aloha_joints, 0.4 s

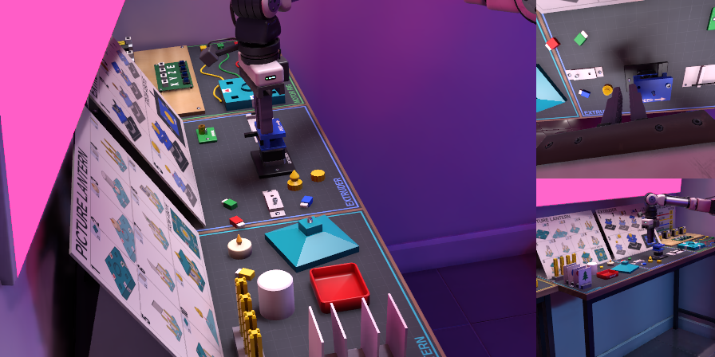R joints 40 87 -82 103 88 -98 42, 734 98 105, 1 0 -100, 35 -94 0, 13. Torso joints 590. Camera 614 1486 763, 8 -87 -48, -100 -5 -7
[0.695, 1.512, -1.426, 1.796, 1.542, -1.718, 0.740, 0.12, 0.590]

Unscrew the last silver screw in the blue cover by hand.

[0.781, 1.516, -1.403, 1.789, 1.548, -1.744, 1.538, 0.12, 0.585]
